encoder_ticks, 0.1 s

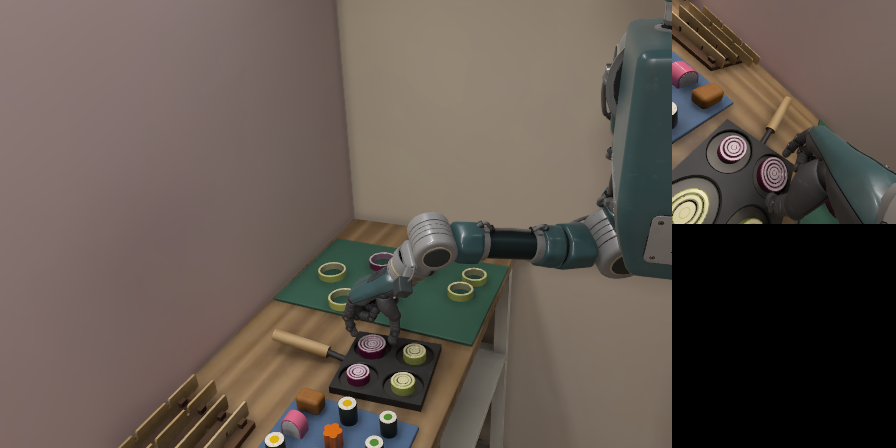R joints -2 25 -23 115 3 -70 32, 454 -135 42, 2 -1 -100, 100 0 2, 37, tips 15 11 124, 15 81 125, 7 43 72, -10 40 65, -21 39 59. Torso joints 798. Base. Camera 149 622 660, 38 -82 -43, -92 -38 -9
2029,2335,1785,3360,2078,1254,2415,37,15,11,124,15,81,125,7,43,72,-10,40,65,-21,39,59,798,0,0,2048

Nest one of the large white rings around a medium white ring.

2015,2363,1808,3395,2106,1241,2409,37,15,10,124,15,82,125,7,43,74,-10,40,65,-21,39,60,798,0,0,2048
